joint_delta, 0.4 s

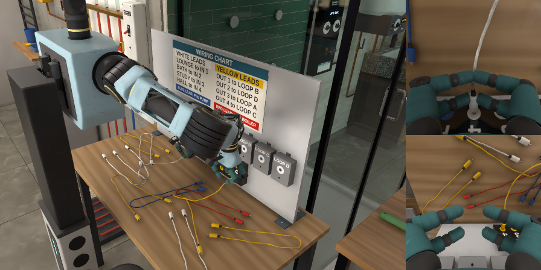R joints 30 81 -60 121 66 -67 -48, 355 -340 203, 4 0 -100, 0 100 0, 24, tips 19 -20 109, 19 20 109, -19 20 109, -19 -21 109. L joints 43 8 -74 58 45 -71 -41, 462 39 61, 2 0 -100, 3 100 0, 0, tips 19 5 108, 19 -6 108, -19 -11 107, -19 12 107. Torso joints 923. Base. Camera -283 -987 884, 55 68 -49, 78 -63 1

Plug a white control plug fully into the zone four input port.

R501496500495501497497501t500500500i500501500m500500500r500500500 L517472509438512512466500t500488488i500517483m500518484r500483485 B500500500
